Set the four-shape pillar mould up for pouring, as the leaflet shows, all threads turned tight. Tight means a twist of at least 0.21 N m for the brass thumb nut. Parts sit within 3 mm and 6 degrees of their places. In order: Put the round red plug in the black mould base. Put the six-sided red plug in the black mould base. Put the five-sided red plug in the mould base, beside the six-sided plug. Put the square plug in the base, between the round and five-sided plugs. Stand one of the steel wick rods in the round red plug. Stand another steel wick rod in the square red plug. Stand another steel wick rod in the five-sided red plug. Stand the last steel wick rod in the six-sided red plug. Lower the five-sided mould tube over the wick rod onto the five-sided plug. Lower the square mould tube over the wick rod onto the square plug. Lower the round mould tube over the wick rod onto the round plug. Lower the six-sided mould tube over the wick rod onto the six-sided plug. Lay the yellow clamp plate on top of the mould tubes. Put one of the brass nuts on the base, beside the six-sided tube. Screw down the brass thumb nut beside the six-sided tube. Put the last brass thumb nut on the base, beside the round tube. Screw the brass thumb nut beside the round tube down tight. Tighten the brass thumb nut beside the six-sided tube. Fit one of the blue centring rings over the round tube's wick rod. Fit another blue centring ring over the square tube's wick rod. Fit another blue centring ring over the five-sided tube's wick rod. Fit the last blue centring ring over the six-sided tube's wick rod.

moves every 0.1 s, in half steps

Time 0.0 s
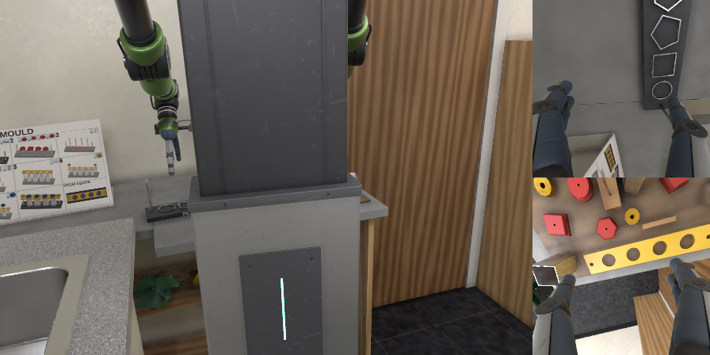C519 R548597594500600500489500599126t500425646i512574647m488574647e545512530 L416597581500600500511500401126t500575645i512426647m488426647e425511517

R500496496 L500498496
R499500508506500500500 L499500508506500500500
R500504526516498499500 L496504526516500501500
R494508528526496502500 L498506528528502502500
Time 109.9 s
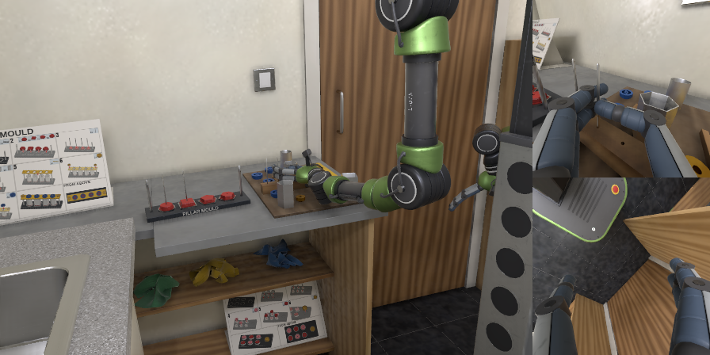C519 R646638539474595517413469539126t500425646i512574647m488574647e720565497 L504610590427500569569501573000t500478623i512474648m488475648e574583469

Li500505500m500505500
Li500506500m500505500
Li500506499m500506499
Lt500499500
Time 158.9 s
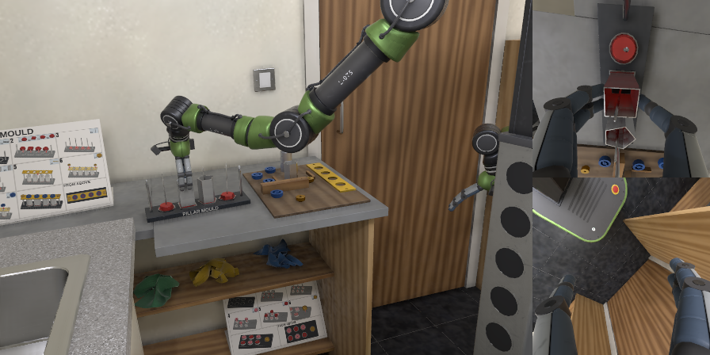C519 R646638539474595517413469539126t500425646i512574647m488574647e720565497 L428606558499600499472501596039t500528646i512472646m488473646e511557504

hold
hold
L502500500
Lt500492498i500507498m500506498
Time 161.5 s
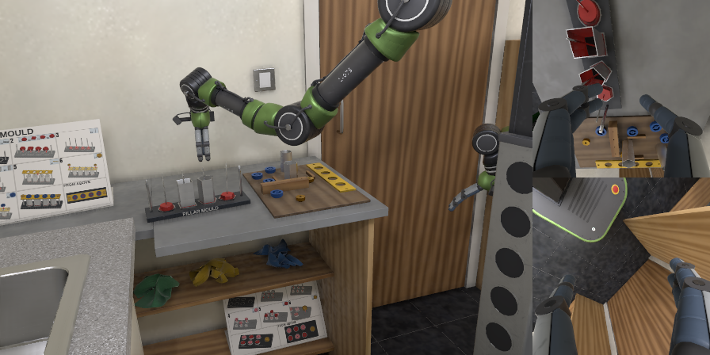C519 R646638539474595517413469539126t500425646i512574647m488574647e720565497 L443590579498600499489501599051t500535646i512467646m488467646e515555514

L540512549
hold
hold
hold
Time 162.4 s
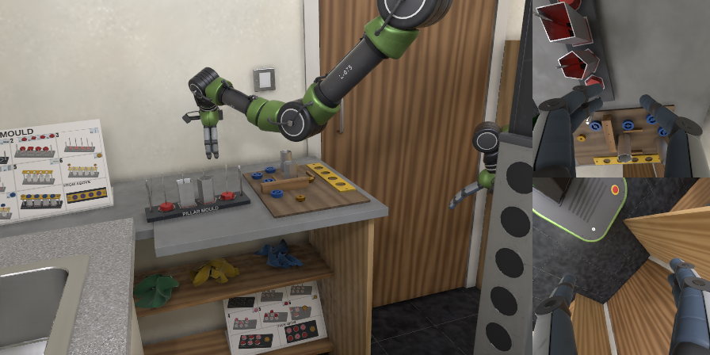C519 R646637539474595517413469539126t500425646i512574647m488574647e720564497 L448590586499600499493501600051t500535646i512467646m488467646e517554517

R502438498e500448498 L502436498e498446502
R502436498e498446498 L502434498e498444502
R500440498e498446500 L502438498e498444502
R500444500e498446500 L502442500e500444502
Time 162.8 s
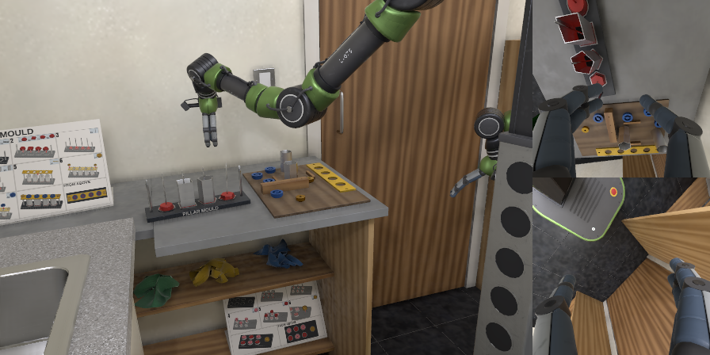C519 R646626539474595517413469539126t500425646i512574647m488574647e721555497 L448579586499600499493501600051t500535646i512467646m488467646e516545517

R500444500e498446500 L500442500e500444502
R502452500e498446500 L500450500e500446500
R502466498e498454500 L502464498e502456498
hold
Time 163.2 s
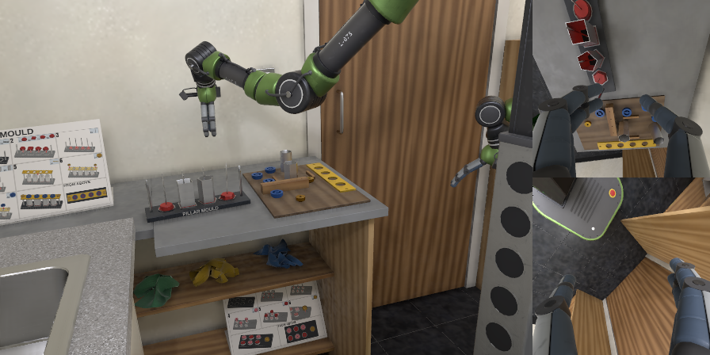C519 R646618539474595517413469539126t500425646i512574647m488574647e720546497 L448572586499600499493501600051t500535646i512467646m488467646e516536517

hold
hold
hold
B500501498
B501508488
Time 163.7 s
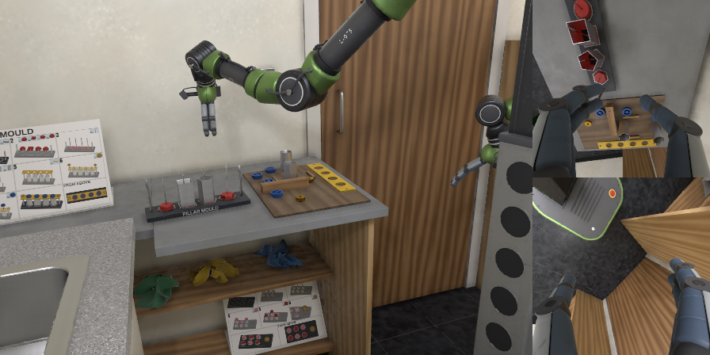C519 R646618539474595517413469539126t500425646i512574647m488574647e720545497 L448572586499600499493501600051t500535646i512467646m488467646e517535517

B502519471
L498500498 B503531453
B504538441
B505542436
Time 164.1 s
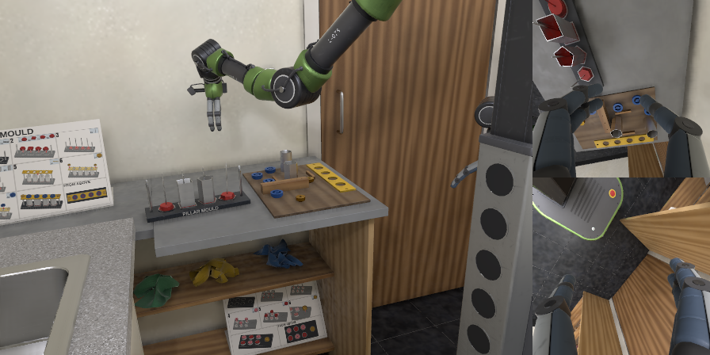C519 R644618534475595519418469547126t500425646i512574647m488574647e711545483 L452571600499600499502501600051t500535646i512467646m488467646e511535527

B504540438
B503534448
B502523464
B502510483
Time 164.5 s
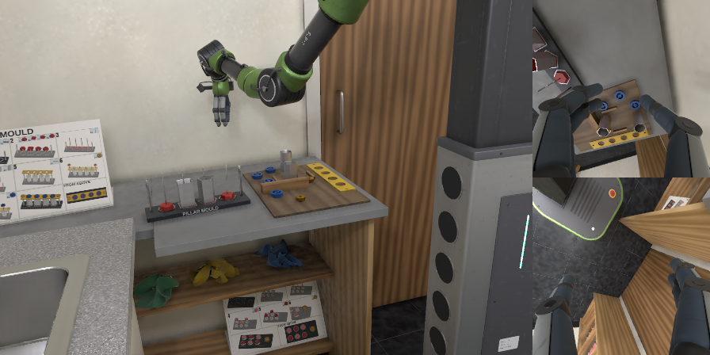C519 R635618526480595523427470561126t500425646i512574647m488574647e697545466 L457572624499600499519501598051t500535646i512467646m488467646e506535540

hold
hold
hold
hold
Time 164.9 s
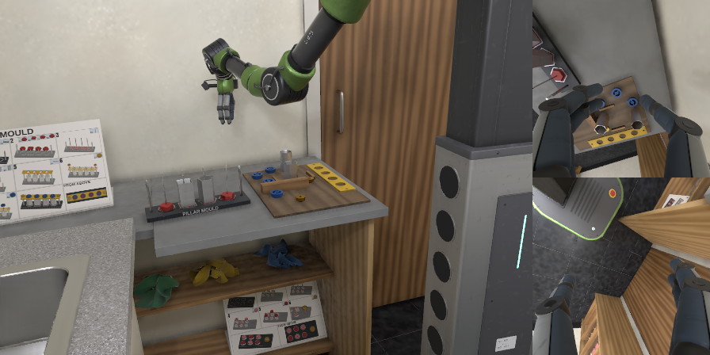C519 R637618526479595523427469561126t500425646i512574647m488574647e697545465 L460571625499600499520501598051t500535646i512467646m488467646e506535540

hold
hold
hold
hold
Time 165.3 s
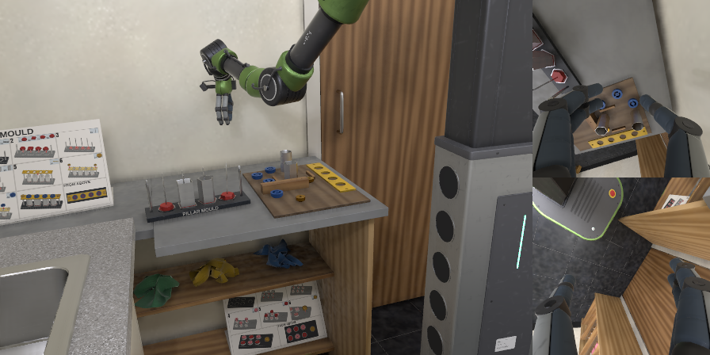C519 R636618526480595523427469561126t500425646i512574647m488574647e696545465 L458572625499600499520501598051t500535646i512467646m488467646e506535540

hold
L530512502t500502500i500497500m500497500
L555528509
L587548515t500502500
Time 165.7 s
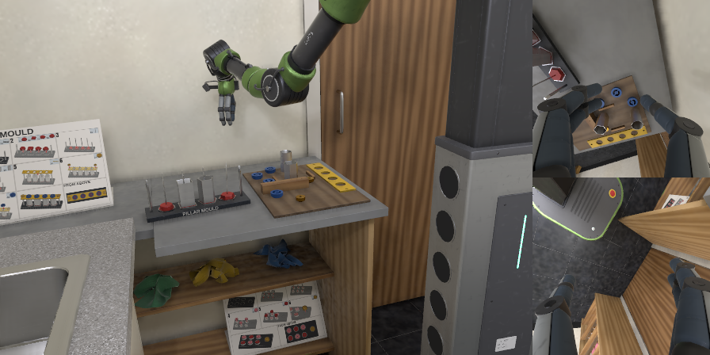C519 R636618526480595523427469561126t500425646i512574647m488574647e696545465 L462574626499600499520501598054t500536646i512465646m488465646e508536540

L605558521500502498500
L618566524
L624568524
L627570522500502500500
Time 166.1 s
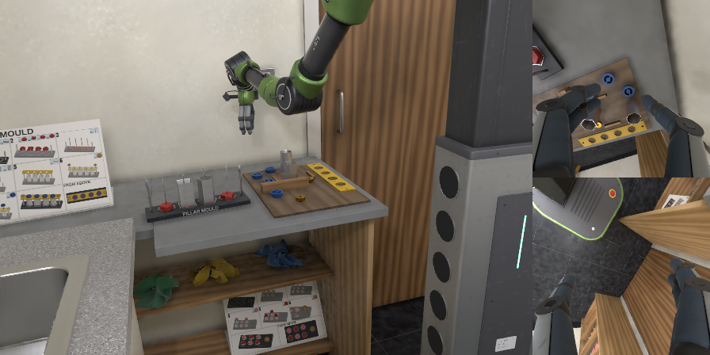C519 R636618526480595523427469561126t500425646i512574647m488574647e696545465 L480584630500600499521501598056t500537646i512464646m488464646e517542538

L625570518
L623568516502504500500
L615564516
L599556514
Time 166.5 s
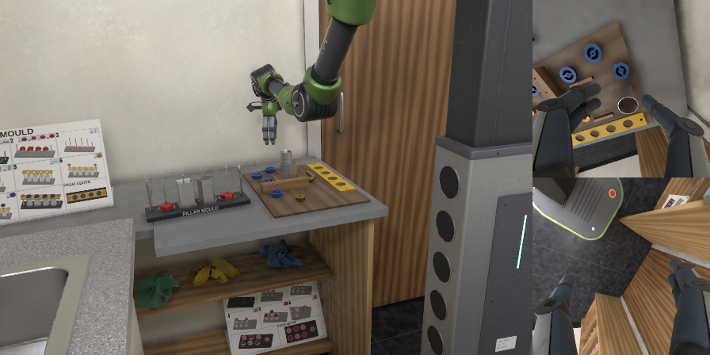C519 R636618526480595523427469561126t500425646i512574647m488574647e696545465 L500595633500600499522501597056t500537646i512464646m488464646e527547536

L579544511502502500500
L550526506
L526512502
hold
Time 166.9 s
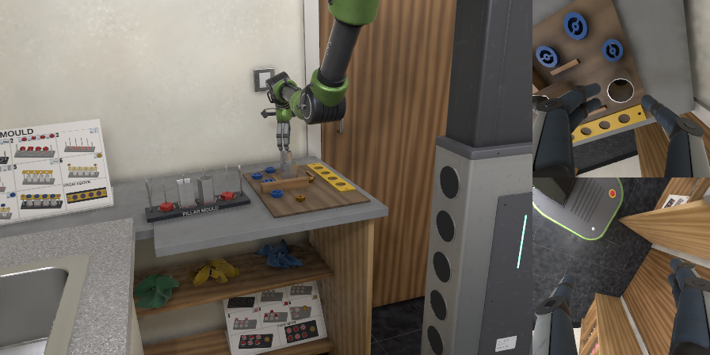C519 R636618526480595523427469561126t500425646i512574647m488574647e696545465 L510601635499600500523500597056t500537646i512464646m488464646e531548535

hold
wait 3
L498500498
hold
hold
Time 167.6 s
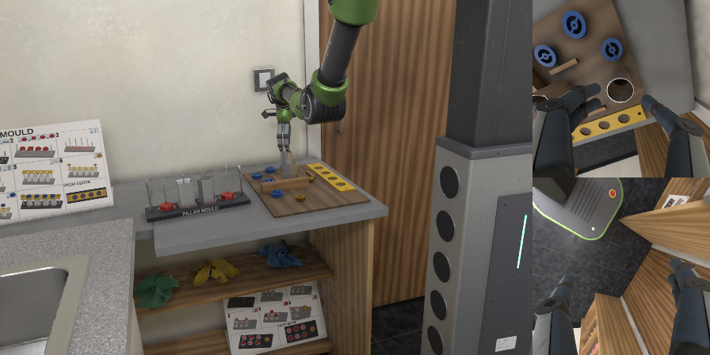C519 R636618526480595523427469561126t500425646i512574647m488574647e696545465 L510601635499600500523500597056t500537646i512464646m488464646e531548535

hold
L498516496500500498500t500497500i500503500m500503500
L496534496t500496499m500502500
L496546496t500497500m500503500
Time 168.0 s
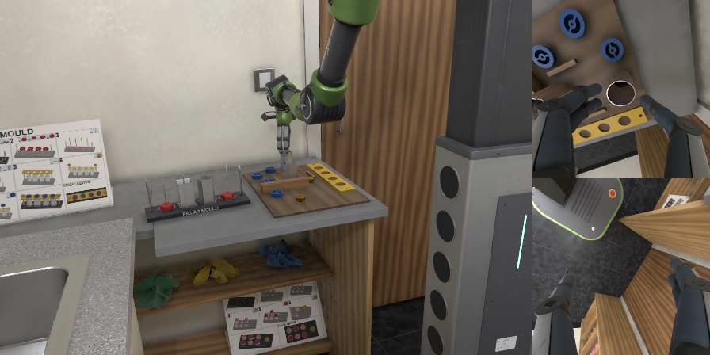C519 R636618526480595523427469561126t500425646i512574647m488574647e696545465 L509605634500600500523500597051t500534645i512466646m488466646e531548535

L496542498t500496499i500503500m500503500
L498528498500500500500t500500501i500501500m500501500
Lt500501500
hold
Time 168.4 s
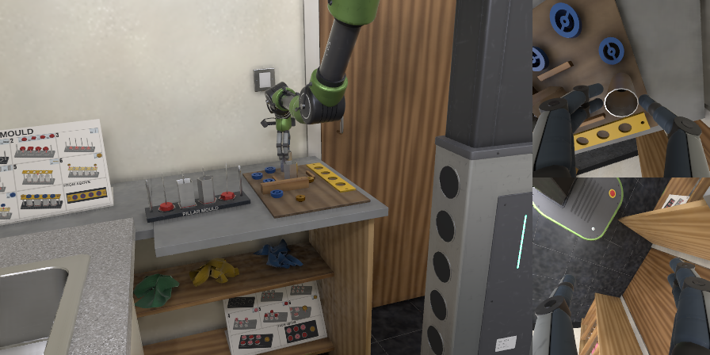C519 R636618526480595523427469561126t500425646i512574647m488574647e696545465 L509610634500600500523500597049t500534646i512467646m488467646e531548535

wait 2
Lt500496500i500504500m500504500
Lt500495500i500505500
Li500505500m500504500
Lt500495500i500505500m500504500
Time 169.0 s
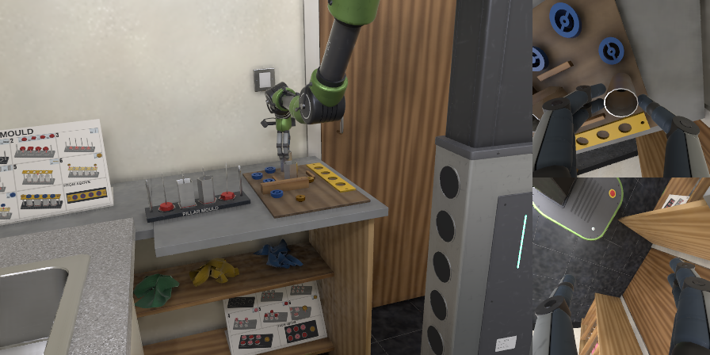C519 R636618526480595523427469561126t500425646i512574647m488574647e696545465 L509609634500600500523500597042t500530645i512471647m488471646e531548535

Lt500495500i500505500m500504500
Lt500498500i500505500m500504500
Li500501500m500501500
Lt500494498i500504499m500503499
Lt500489497i500507498m500506499
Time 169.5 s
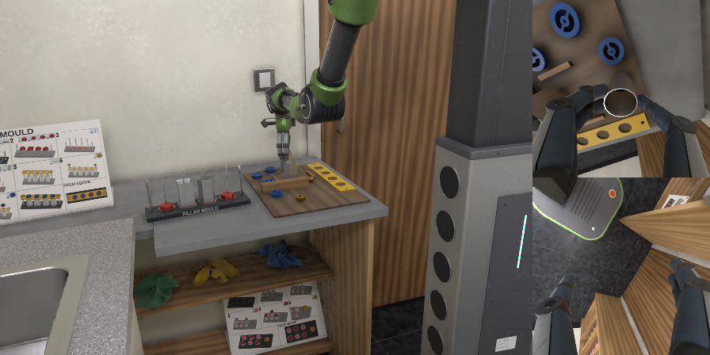C519 R636618526480595523427469561126t500425646i512574647m488574647e696545465 L509609634500600500523500597038t500528646i512474647m488473646e531548535

Lt500488497i500508498m500507499
Li500509497m500508498
Lm500509498
hold
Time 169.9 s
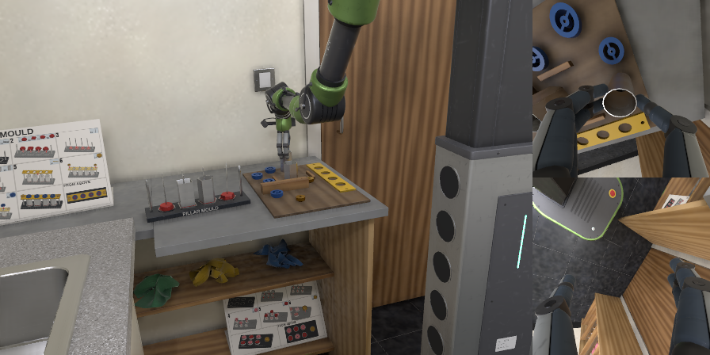C519 R636618526480595523427469561126t500425646i512574647m488574647e696545465 L509609634500600500523500597036t500527645i512474646m488473646e531548535

L500488498i500509498
L498476496
L481454482
L463436467
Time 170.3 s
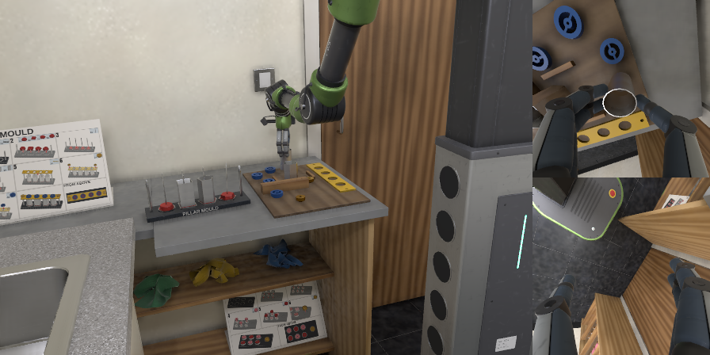C519 R636618526480595523427469561126t500425646i512574647m488574647e696545465 L509608634500600500523500597036t500527645i512474646m488473646e531549534

L442418451
L433410440
L425406436
L423410431
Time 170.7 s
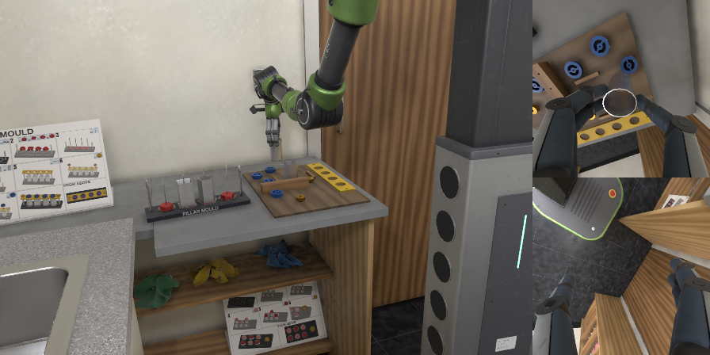C519 R636618526480595523427469561126t500425646i512574647m488574647e696545465 L499593625500600500523500597036t500527645i512474646m488473646e528551530

L418414429
L414424425
L408438420
L404450418
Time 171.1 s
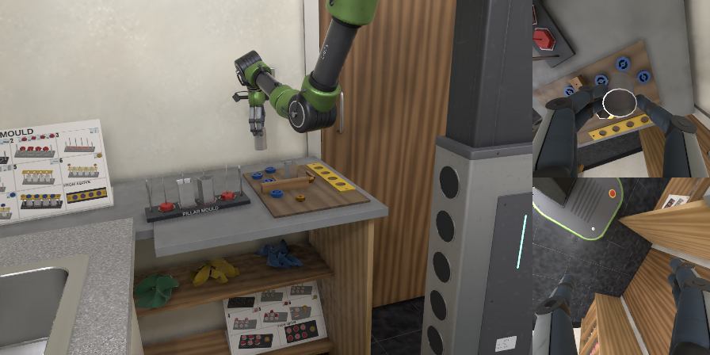C519 R636618526480595523427469561126t500425646i512574647m488574647e696545465 L487581616500600500523500597036t500527645i512474646m488473646e523551526

L401464414
L397476411
L397486411
L397494409
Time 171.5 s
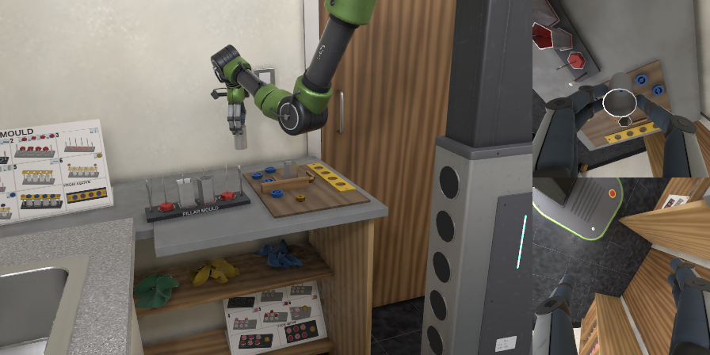C519 R636618526480595523427469561126t500425646i512574647m488574647e696545465 L468576600501600500523500597036t500527645i512474646m488473646e516551521

L397496409
L397498409
L395498411
L397498411
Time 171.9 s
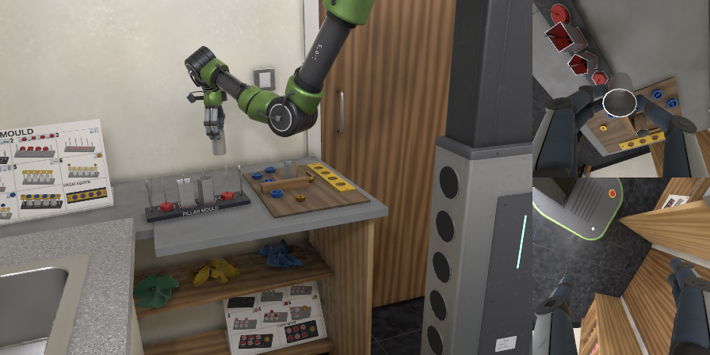C519 R636618526480595523427469561126t500425646i512574647m488574647e696545465 L451576585501600500523500597036t500527645i512474646m488473646e509550517

L397498411
L397498409
L397496409
L397496409
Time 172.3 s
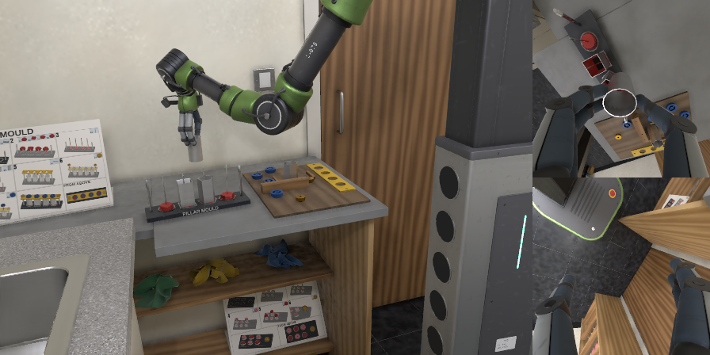C519 R636618526480595523427469561126t500425646i512574647m488574647e696545465 L434576571501600500523500597036t500527645i512474646m488473646e500547513

L399496411
L405498416
L422498429
L438496445
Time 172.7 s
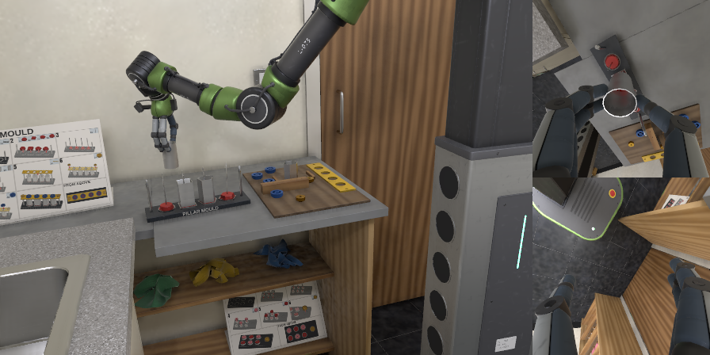C519 R636618526480595523427469561126t500425646i512574647m488574647e696545465 L419576559501600500523500597036t500527645i512474646m488473646e491542509

L463496465
hold
hold
hold
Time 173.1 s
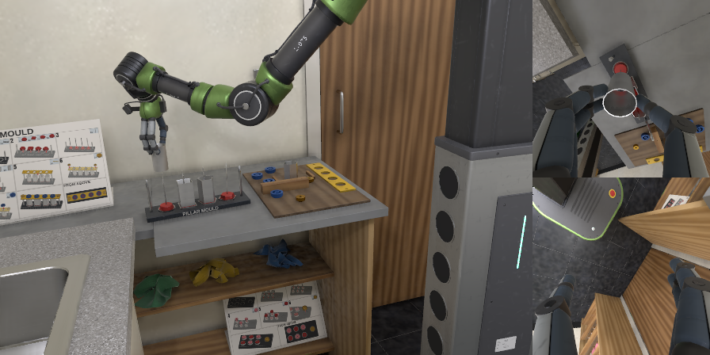C519 R636618526480595523427469561126t500425646i512574647m488574647e696545465 L413576553501600500523500597036t500527645i512474646m488473646e487540507

hold
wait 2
L504496498
hold
hold
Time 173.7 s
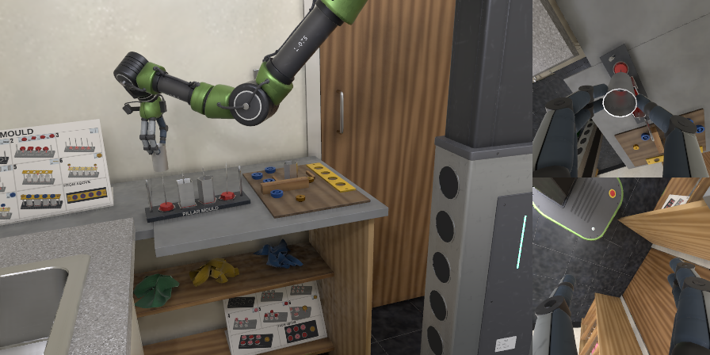C519 R636618526480595523427469561126t500425646i512574647m488574647e696545465 L413576553501600500523500597036t500527645i512474646m488473646e487540507

hold
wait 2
L502518500
L500542500498500500500
L500568500
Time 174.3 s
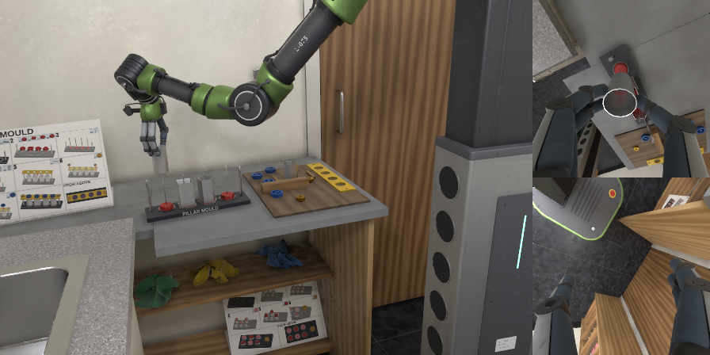C519 R636618526480595523427469561126t500425646i512574647m488574647e696545465 L413578553501600500523500597036t500527645i512474646m488473646e488540507

L500584498
L502592498
L504592498
L504580498
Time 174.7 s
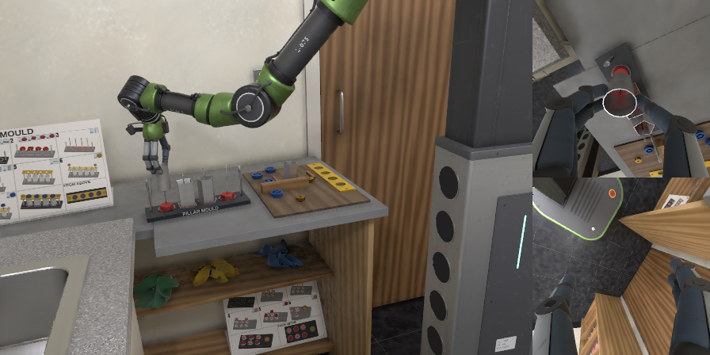C519 R636618526480595523427469561126t500425646i512574647m488574647e696545465 L413591553501600499523501597036t500527645i512474646m488473646e489541507

L504564498
L502540498
hold
hold
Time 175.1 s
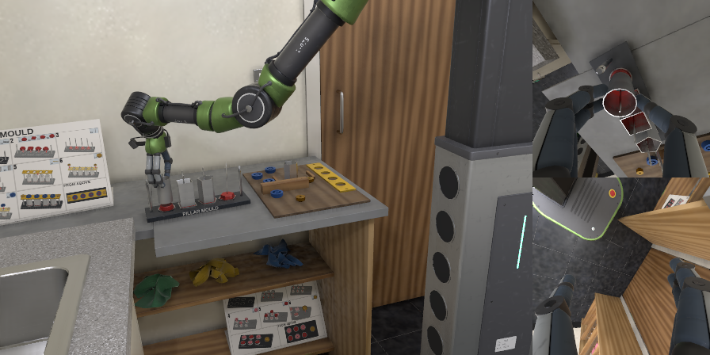C519 R636618526480595523427469561126t500425646i512574647m488574647e696545465 L413601553501600499523501597036t500527645i512474646m488473646e489541507

hold
hold
L504500498
L504504500498500500500
L504508500
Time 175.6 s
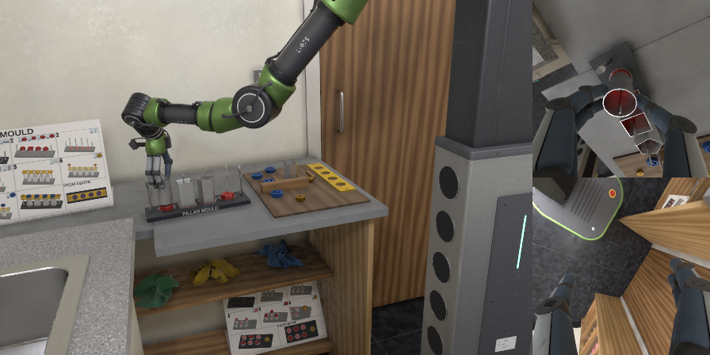C519 R636618526480595523427469561126t500425646i512574647m488574647e696545465 L413602553501600498523501597036t500527645i512474646m488473646e489541507

L502510500
L502510498
L502512498
L502512498
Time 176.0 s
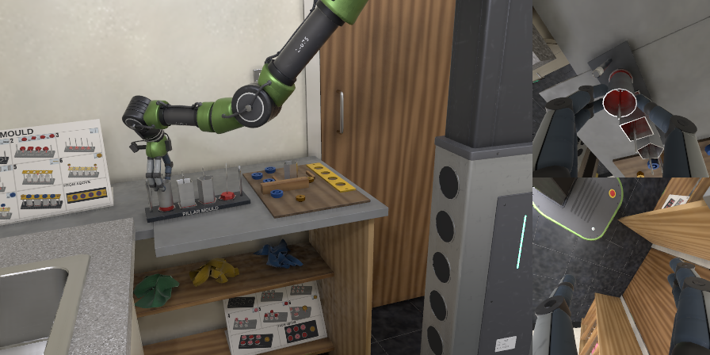C519 R636618526480595523427469561126t500425646i512574647m488574647e696545465 L413604554501600498523502597036t500527645i512474646m488473646e489541507

L502512498
L502508498
L502506498
L502504498
